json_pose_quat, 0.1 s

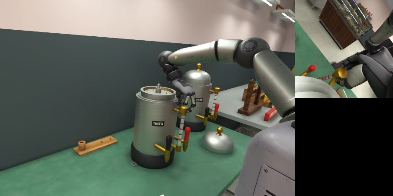R 479 -160 287, 0 -1 -100, -96 -27 0, 25, tips 8 20 104, 20 56 105, 5 59 105, -8 36 47. Base. Camera -14 345 525, 80 -53 -29, -53 -84 7
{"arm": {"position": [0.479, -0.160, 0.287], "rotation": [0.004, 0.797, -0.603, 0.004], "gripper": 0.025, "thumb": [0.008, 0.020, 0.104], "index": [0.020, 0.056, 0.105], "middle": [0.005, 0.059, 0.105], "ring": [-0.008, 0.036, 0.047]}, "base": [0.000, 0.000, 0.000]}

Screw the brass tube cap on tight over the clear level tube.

{"arm": {"position": [0.477, -0.161, 0.287], "rotation": [-0.001, 0.617, -0.787, 0.000], "gripper": 0.009, "thumb": [0.016, 0.045, 0.096], "index": [0.018, 0.046, 0.102], "middle": [0.005, 0.048, 0.101]}}
